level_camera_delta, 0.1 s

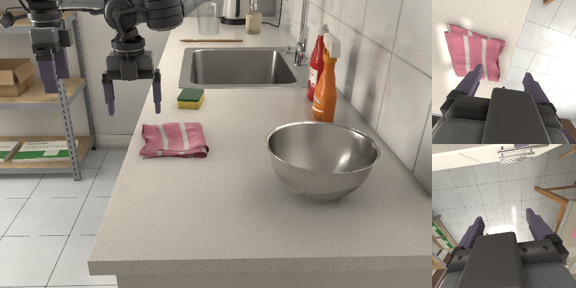R -361 291 876, 0 100 0, 9 0 -100, 94. L -183 341 836, 0 100 0, -100 0 -10, 92. Camera 444, 0 46 89, 100 0 0

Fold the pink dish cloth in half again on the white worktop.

done
